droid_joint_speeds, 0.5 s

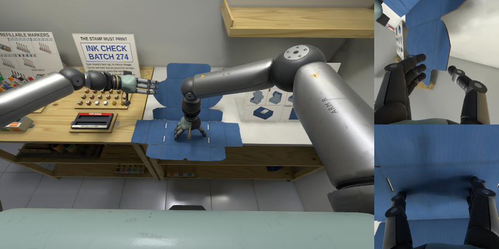R joints 92 5 -120 84 -60 5 79, 518 -9 18, 1 0 -100, 0 100 0, 126, tips 0 -75 145, 23 74 147, 0 75 146, -23 74 147. L joints 72 56 -85 87 -26 23 2, 680 176 189, 41 -78 -47, 68 61 -42, 45, tips 0 33 145, 23 -30 147, 0 -30 147, -23 -30 146. Torso joints 754. Base. Head 1 55. Camera 125 3 670, 57 1 -82, 1 -100 0

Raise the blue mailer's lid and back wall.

[0.07, 0.04, 0.05, 0.08, -0.06, 0.02, 0.03, 0.01, 0.000, 0.000, 0.000, 0.000, 0.000, -0.002, 0.000, 0.000, 0.000, 0.000, 0.000, 0.000, 0.23, 0.35, -0.15, 0.46, -0.50, -0.24, -0.35, 0.64, 0.000, 0.000, 0.000, 0.000, 0.000, 0.000, 0.000, 0.000, 0.000, 0.000, 0.000, 0.000, 0.001, 0.000, 0.000, 0.000, 0.00, 0.00]
